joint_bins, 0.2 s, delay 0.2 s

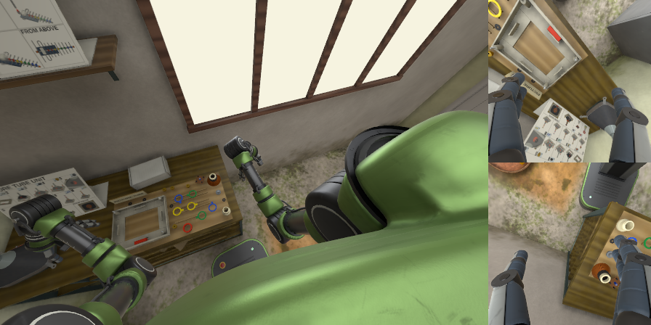R joints -7 3 109 -42 -104 -120, 461 -248 1055, -14 -6 -99, -35 94 0, 126, tips 0 -75 146, 12 74 147, -12 74 147. L joints 31 15 101 -44 -110 -102, 445 528 1104, 5 4 -100, -59 81 1, 126, tips 0 75 145, 12 -74 147, -12 -74 147. Torso joints 817. Base. Camera 96 -27 1808, 47 -23 -85, -43 -90 0

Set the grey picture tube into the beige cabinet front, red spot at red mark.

128 128 128 128 128 128 255 128 128 128 128 128 128 128 128 128 128 128 129 128 128 128 255 128 128 128 128 128 128 128 128 128 128 131 137 122
